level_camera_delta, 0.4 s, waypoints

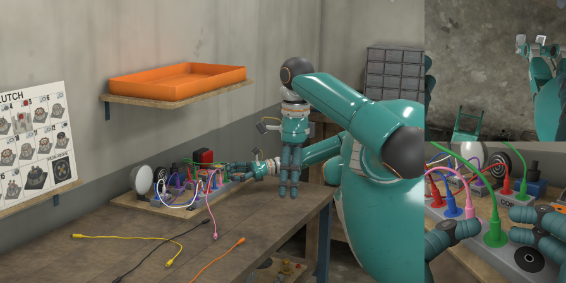R 52 687 2065, -98 12 -16, -17 -6 98, 25, tips 0 -22 129, 12 20 130, -12 20 130. L 177 427 1242, 0 100 0, 26 0 96, 126, tips 0 75 145, 12 -74 147, -12 -74 147. Base. Camera 752, 0 26 96, 100 0 0

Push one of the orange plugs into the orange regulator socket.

R532481506500500500501t500500500i500501501m500502500 L500500501500500500500 B500500500
